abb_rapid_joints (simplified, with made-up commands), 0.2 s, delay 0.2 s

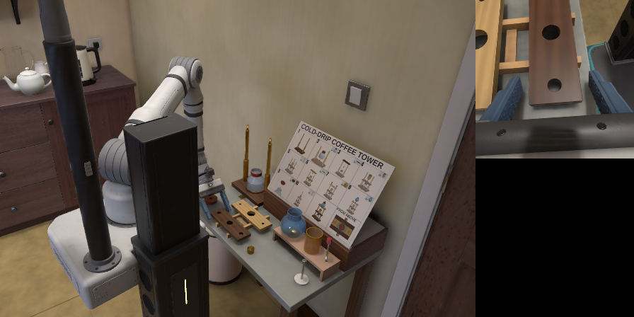R joints 61 64 113 -53 49 -3, 109 -361 31, -73 7 -68, 10 100 0, 78. Torso joints 537. Base. Camera -801 364 929, 65 -58 -49, -66 -76 3
MoveAbsJ [60.7,63.6,113.4,-52.8,48.9,-3.4], v10, fine, tool0;
g_MoveTo 78.1;
Set_torso [536.6];
Set_base [0.0,0.0,0.0];

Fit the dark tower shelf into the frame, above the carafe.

MoveAbsJ [60.6,64.6,112.6,-53.0,48.7,-3.0], v20, fine, tool0;
